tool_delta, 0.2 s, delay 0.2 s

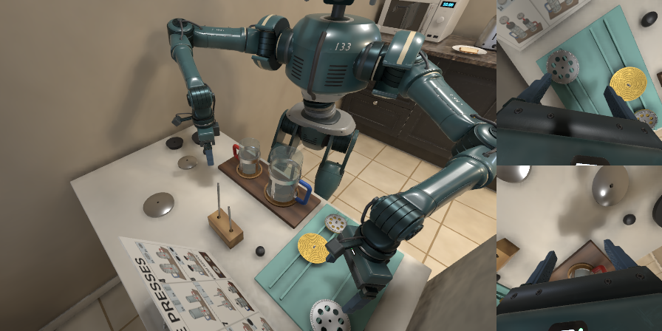R -140 513 611, 0 100 0, -23 0 97, 90. L 199 524 187, -23 96 -14, -2 14 99, 99. Base. Camera 1424, 0 68 73, 100 0 0

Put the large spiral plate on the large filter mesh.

R500500500 L512448529504508436500 B500500500
